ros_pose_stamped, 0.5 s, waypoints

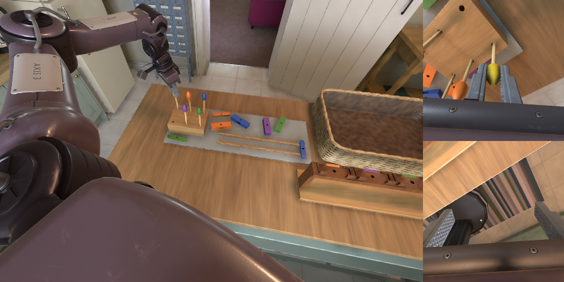R 495 -364 1176, 0 0 -100, 0 -100 0, 110. L 519 534 1031, 13 -7 -99, 33 94 -2, 17. Base. Head 36 54. Camera 115 44 1544, 47 35 -81, 59 -80 0
right_pose: {position: {x: 0.4955, y: -0.3640, z: 1.1755}, orientation: {x: 1.000, y: -0.001, z: -0.001, w: 0.001}}
right_gripper: {position: 0.1100}
left_pose: {position: {x: 0.5195, y: 0.5339, z: 1.0313}, orientation: {x: 0.164, y: 0.984, z: -0.022, w: 0.071}}
left_gripper: {position: 0.0171}
base: {forward: 0.0000, left: 0.0000, turn_left: 0.000}
head: {pan: 0.635, tilt: 0.946}

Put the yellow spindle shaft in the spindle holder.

right_pose: {position: {x: 0.4958, y: -0.3639, z: 1.1754}, orientation: {x: 1.000, y: -0.001, z: -0.002, w: 0.000}}
left_pose: {position: {x: 0.5204, y: 0.5344, z: 1.0544}, orientation: {x: 0.165, y: 0.984, z: -0.021, w: 0.071}}
left_gripper: {position: 0.0000}
base: {forward: 0.0001, left: -0.0001, turn_left: 0.000}
